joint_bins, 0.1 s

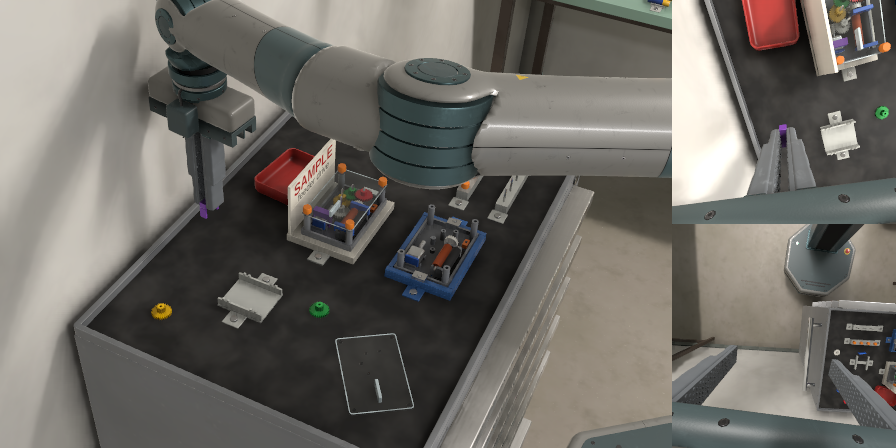R joints -42 137 78 106 -50 101 -116, 471 -224 416, 0 0 -100, 0 100 0, 128. L joints 98 45 -105 64 -81 84 -74, 732 444 96, 1 0 -100, -100 3 -1, 9. Torso joints 790. Base. Camera 121 1153 858, 38 -65 -66, -85 -53 3

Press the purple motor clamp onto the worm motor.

128 128 128 128 128 128 128 255 132 136 128 152 128 129 115 1 128 128 128 128
